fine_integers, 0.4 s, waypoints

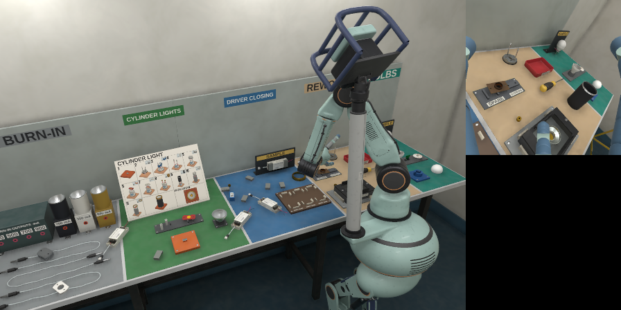R 324 70 283, 64 -76 -13, -77 -63 -7, 142, tips 0 -82 147, 71 41 147, -71 41 147. Base. Camera -898 926 1082, 83 -26 -49, -33 -94 -5
32406,6985,28291,18122,-9255,16520,14210,0,-8181,14669,7072,4074,14675,-7071,4075,14675,0,0,0

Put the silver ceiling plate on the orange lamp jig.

32436,2140,28210,17617,-10258,15457,12233,0,-6869,14698,5900,3476,14706,-5900,3477,14706,20,-27,1
